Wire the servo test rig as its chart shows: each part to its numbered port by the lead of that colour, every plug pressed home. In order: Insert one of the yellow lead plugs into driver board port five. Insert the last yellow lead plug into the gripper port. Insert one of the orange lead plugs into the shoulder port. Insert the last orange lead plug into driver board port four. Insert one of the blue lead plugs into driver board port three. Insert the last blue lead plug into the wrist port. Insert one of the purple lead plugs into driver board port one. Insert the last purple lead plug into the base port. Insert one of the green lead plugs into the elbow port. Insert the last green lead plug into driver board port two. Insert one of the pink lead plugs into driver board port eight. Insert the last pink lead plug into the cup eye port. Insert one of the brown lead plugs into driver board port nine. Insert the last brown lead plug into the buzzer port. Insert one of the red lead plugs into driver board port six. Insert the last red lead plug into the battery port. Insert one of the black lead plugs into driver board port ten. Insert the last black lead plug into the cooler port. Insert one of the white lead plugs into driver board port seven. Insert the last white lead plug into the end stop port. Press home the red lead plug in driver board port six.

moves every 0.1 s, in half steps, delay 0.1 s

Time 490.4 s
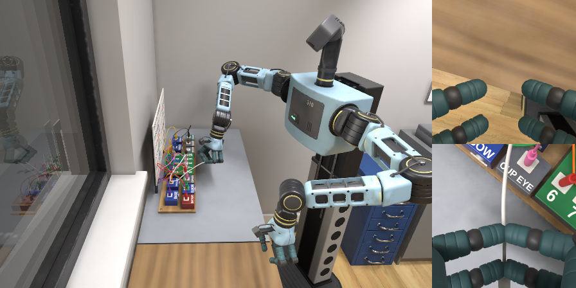C529 R500688547477595479432500573000t519496609i519506609m481506608r481494608e525609627 L550680409489599496464500593027t519522609i519479609m481478609r481521609e630606407

R495414569501496498500
R493424579501496498500
R492438585
R494450586501496498500
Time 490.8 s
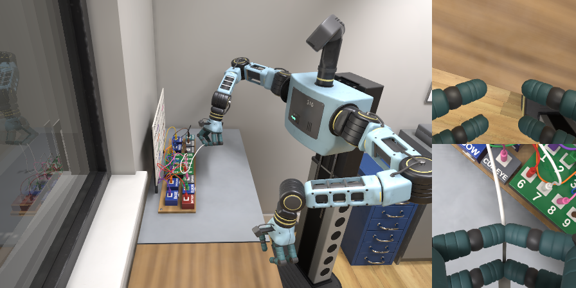C529 R498673559478595478430500572000t519496609i519506609m481506608r481494608e537606639 L550680409489599496464500593027t519522609i519479609m481478609r481521609e630606407

R493464583
R494474577503498499500
R494486564503498499500
R495492547
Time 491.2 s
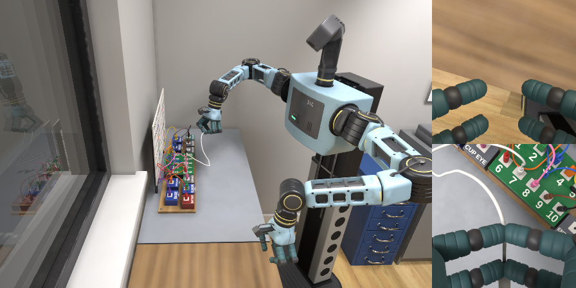C529 R497666574479595478429500570000t519496609i519506609m481506608r481494608e553608649 L550680409489599496464500593027t519522609i519479609m481478609r481521609e630606407

R499498526
hold
hold
hold
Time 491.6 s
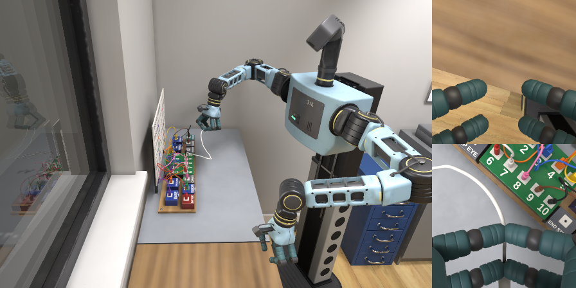C529 R496666577479595479429500570000t519496609i519506609m481506608r481494608e555609649 L550680409489599496464500593027t519522609i519479609m481478609r481521609e630606407

R502498501
hold
hold
hold
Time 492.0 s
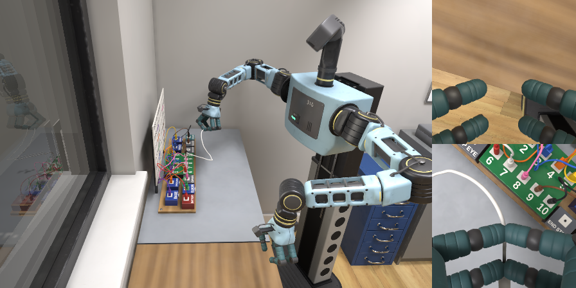C529 R496666577479596479429500570000t519496609i519506609m481506608r481494608e555609649 L550680409489599496464500593027t519522609i519479609m481478609r481521609e630606407

hold
R500500522501502503500
R496500545502504510500
R483500572503508530500e577524520
R471500584501512552500e604530519
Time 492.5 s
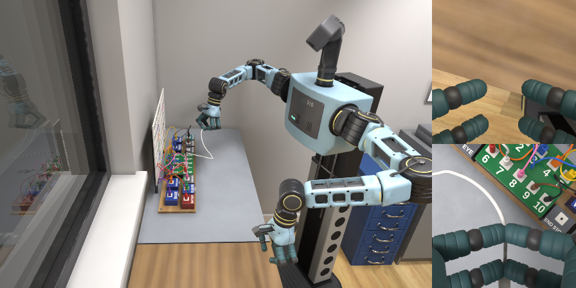C529 R496666581477595479429498571000t519496609i519506609m481506608r481494608e558610651 L549680409489599496464500593027t519522609i519479609m481478609r481521609e630606407

R466500575491510565500e626536515
R470500557479506566500
R477498538468498560500
R483496525464492556500
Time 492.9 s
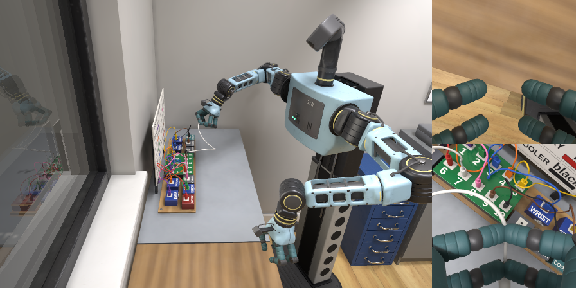C529 R489666594446581478438479575000t519496609i519506609m481506608r481494608e578615654 L550680409489599496464500593027t519522609i519479609m481478609r481521609e630606407

R489496517464488551500
R493496514464488547500
R497498516468490542500
R496498518473492538500
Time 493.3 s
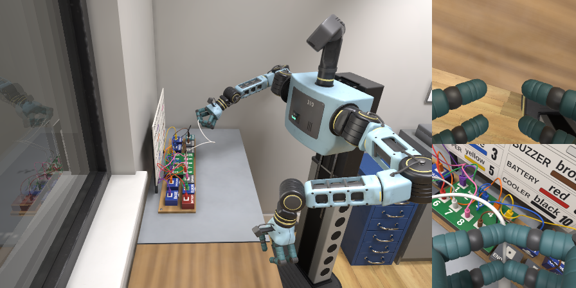C529 R486665596427554458440477576000t519496609i519506609m481506608r481494608e592616653 L550680409489599496464500593027t519522609i519479609m481478609r481521609e630606407

R496498513475494532500
R497500505475492528500
R497500505471490533500
R498502508468488538500
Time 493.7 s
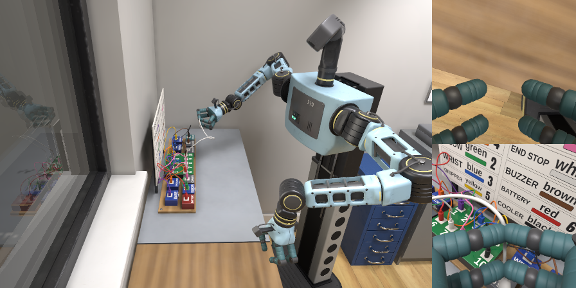C529 R485664598420528447441477577000t519496609i519506609m481506608r481494608e582602654 L549680409489599496464500593027t519522609i519479609m481478609r481521609e630606407

R499504511466488543500
R497506510465490545500
R493510510465494545500e390540484
R488512510465500541500e375542473
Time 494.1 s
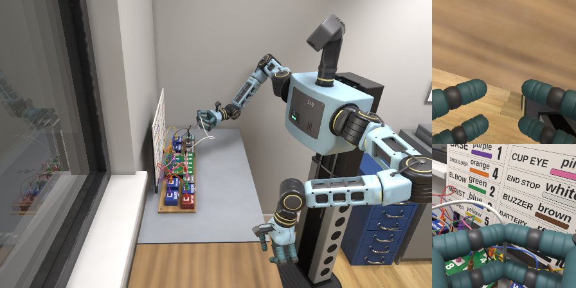C529 R484664600421495439441478578000t519496609i519506609m481506608r481494608e568607653 L550680409489599496464500593027t519522609i519479609m481478609r481521609e630606407

R481522506465516532500
R474530503468532520500
R469538500475550501500e433548463
R465544499482560482500
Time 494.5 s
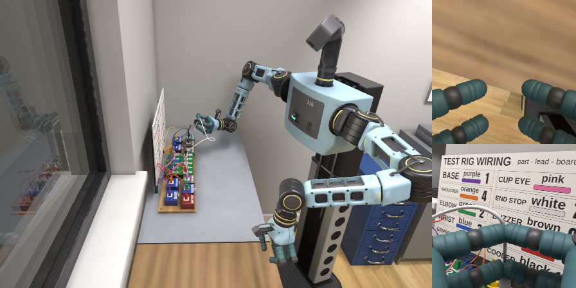C529 R481667602420471448450483585000t519496609i519506609m481506608r481494608e552614648 L549680409489599496464500593027t519522609i519479609m481478609r481521609e630606407

R465554494485564466500
R465560490488560461500
R468566489493544468500
R474564490496526480500
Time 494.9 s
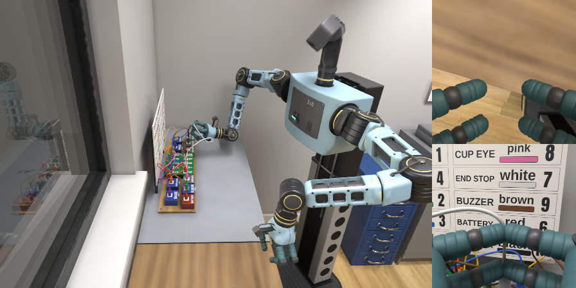C529 R474676602404479483483497598000t519496609i519506609m481506607r481494608e545620643 L550680409489599496464500593027t519522609i519479609m481478609r481521609e630606407

R483546494
R495524497498504495500
R500506500
hold
